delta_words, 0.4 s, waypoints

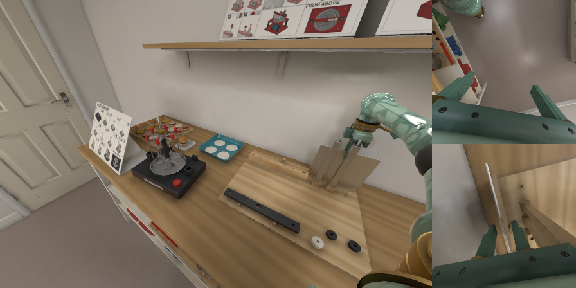R 556 374 485, 0 100 0, -55 0 -84, 30. L -712 192 22, 0 100 0, -91 0 -43, 110. Base. Head -25 34. Camera 1438, 0 55 83, 100 0 0

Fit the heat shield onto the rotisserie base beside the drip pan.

R down 2 tipaway 0 close 30 L right 0 B500500500 E500500
